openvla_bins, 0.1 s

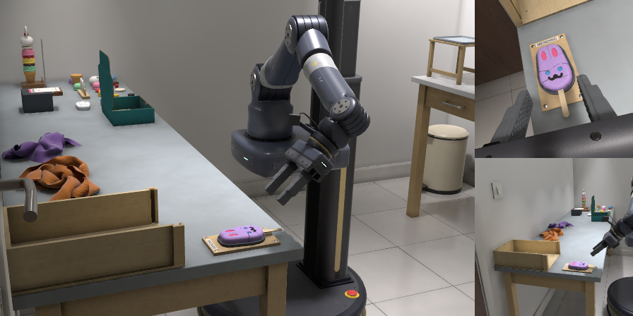R 84 75 1298, -69 72 -3, -34 -28 90, 55. Base. Camera 1321, 1 -95 -31

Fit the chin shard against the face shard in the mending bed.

132 120 127 128 128 128 183 128 128 128
